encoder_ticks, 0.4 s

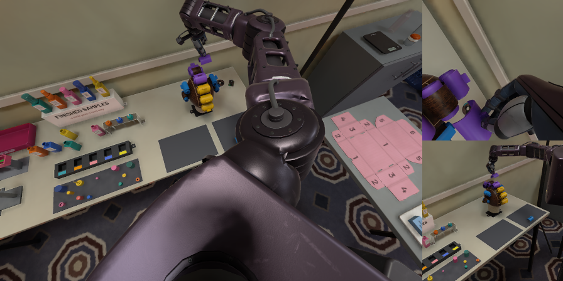R joints 68 62 -72 65 54 -72 26, 513 -518 1087, -36 -19 -91, 85 -47 -24, 0, tips 13 32 104, 20 45 105, 4 45 105, -8 35 47, -18 34 43. Torso joints 852. Base. Head -51 66. Camera 88 -50 1550, 26 -31 -91, -78 -63 0
2820,2758,1234,2782,2662,1224,2349,0,13,32,104,20,45,105,4,45,105,-8,35,47,-18,34,43,852,0,0,2048,1467,2799

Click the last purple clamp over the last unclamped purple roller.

2864,2657,1181,2683,2688,1190,2354,0,14,51,96,17,35,100,4,35,100,-8,36,46,-18,35,43,852,0,0,2048,1469,2798
